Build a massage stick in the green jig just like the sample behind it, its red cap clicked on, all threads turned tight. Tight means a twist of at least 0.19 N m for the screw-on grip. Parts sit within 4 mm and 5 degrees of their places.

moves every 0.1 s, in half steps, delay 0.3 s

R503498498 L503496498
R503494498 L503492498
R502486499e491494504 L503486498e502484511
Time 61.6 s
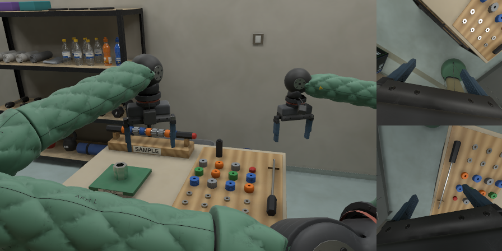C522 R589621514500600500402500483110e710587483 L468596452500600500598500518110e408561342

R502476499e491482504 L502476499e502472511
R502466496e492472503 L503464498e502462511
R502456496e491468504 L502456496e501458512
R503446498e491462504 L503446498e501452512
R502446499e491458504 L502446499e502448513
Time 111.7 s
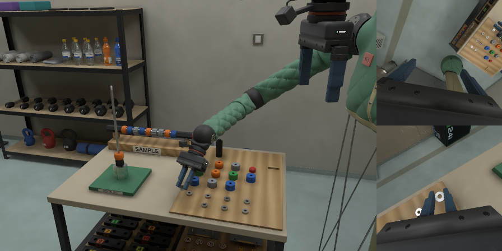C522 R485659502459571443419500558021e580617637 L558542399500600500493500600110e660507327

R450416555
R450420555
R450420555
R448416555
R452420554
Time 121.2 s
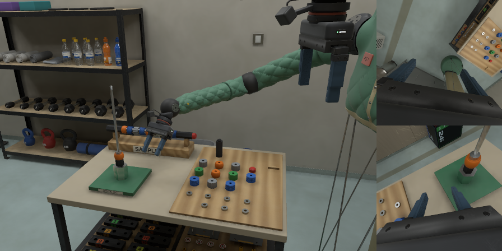C522 R456649546461571441416500555058e578601653 L558542399500600500493500600110e660507327

R604522471
R602518470499496498500
R601520471499494498500
R604520471500494500500
R604520471500494500500
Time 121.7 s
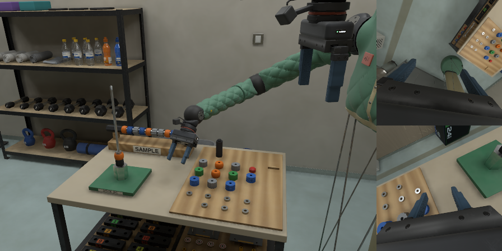C522 R483655538463571439414500551058e590605662 L558542399500600500493500600110e660507327

R604520471499494498500
R599520472499494498500e528520505
R599520472e527520504
R595520472500496500500
R587518475500496500500
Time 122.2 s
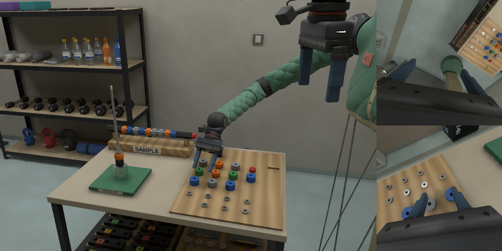C522 R509661530467571438412500547058e600611666 L558542399500600500493500600110e660507327

R570512482500496500500
R556510486500496500500
R537506490
R524502493
hold
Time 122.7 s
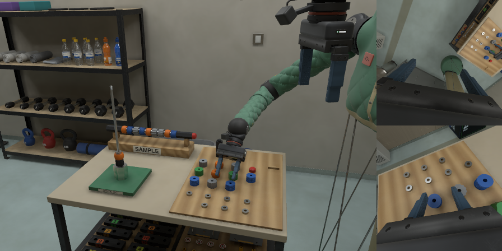C522 R531666523469571437410500544058e609616668 L558542399500600500493500600110e660507327

hold
R501498502
hold
hold
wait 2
R501500502
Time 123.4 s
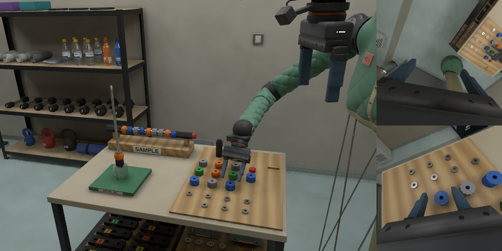C522 R535667522470571437410500543058e611618668 L558542399500600500493500600110e660507327

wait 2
R502496503
hold
R501502502
R503514501
R503524501
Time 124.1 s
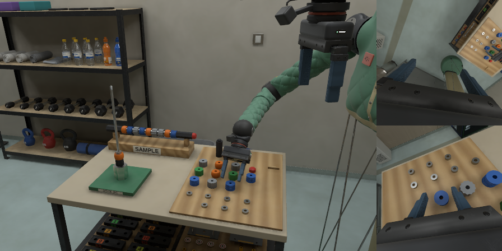C522 R535667522470571437410500543058e611618668 L557542399500600500493500600110e660507327

R501534502
R502534503
R502524503e496504493
R502510503
hold
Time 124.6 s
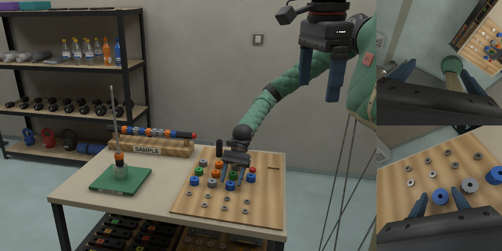C522 R535673522470571437410500543058e612620667 L558542399500600500493500600110e660507327

R501500502
R501498502500500500468
hold
hold
hold
hold
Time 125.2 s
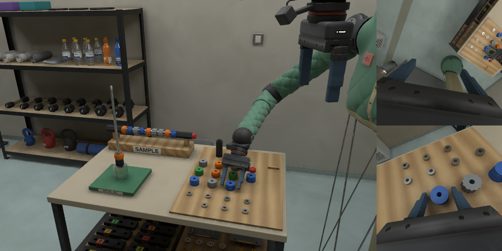C522 R535676522470571437410500543058e612620667 L558542399500600500493500600110e660507327

hold
R503496501
R503484501
R501468502
R492442506
R482422510
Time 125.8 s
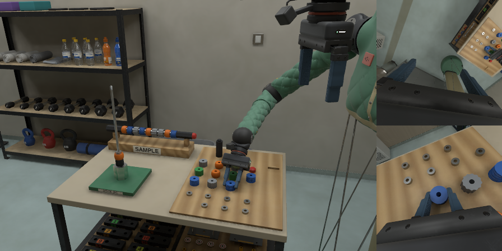C522 R535675522470571437410500543037e612620667 L557542399500600500493500600110e660507327

R461414517500502500500
R441418523e457458507
R425422529498504501500e453454505
R420426532e458458502
R419424533500504500500e460462498
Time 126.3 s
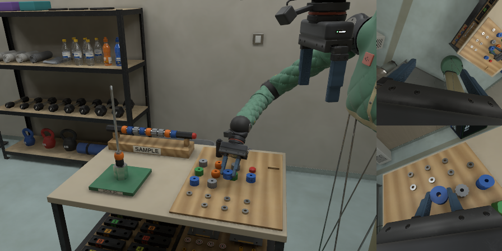C522 R531661523469571437410500544037e608615669 L558542399500600500493500600110e660507327

R423428532500504500500e461464495
R423426532500504500500
R421428534500504500500
R420426532500504500500
R420426532498506501500
